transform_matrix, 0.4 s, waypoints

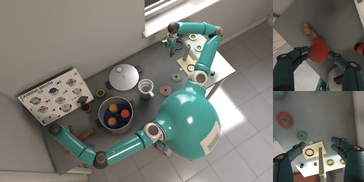R 383 -324 215, 0 0 -100, 81 -59 0, 69, tips 0 -44 145, 12 43 147, -12 43 147. L 489 579 146, 1 0 -100, 56 -83 1, 51, tips 0 35 145, 12 -33 146, -12 -34 146. Base. Camera -45 428 1424, 30 -27 -92, -75 -66 -5
right matrix: 0.587 0.810 -0.001 0.383 0.810 -0.587 0.002 -0.324 0.001 -0.002 -1.000 0.215; gripper: 0.069; thumb: 0.000 -0.044 0.145; index: 0.012 0.043 0.147; middle: -0.012 0.043 0.147
left matrix: 0.831 0.556 0.014 0.489 0.556 -0.831 -0.001 0.579 0.011 0.009 -1.000 0.146; gripper: 0.051; thumb: 0.000 0.035 0.145; index: 0.012 -0.033 0.146; middle: -0.012 -0.034 0.146
base: 0.000 0.000 0.000

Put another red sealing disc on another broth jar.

right matrix: 0.587 0.810 0.000 0.383 0.810 -0.587 0.002 -0.324 0.001 -0.001 -1.000 0.215; gripper: 0.070
left matrix: 0.987 0.164 0.005 0.469 0.164 -0.987 -0.005 0.440 0.004 0.006 -1.000 0.194; gripper: 0.036; thumb: 0.000 0.029 0.145; index: 0.012 -0.030 0.146; middle: -0.012 -0.029 0.145
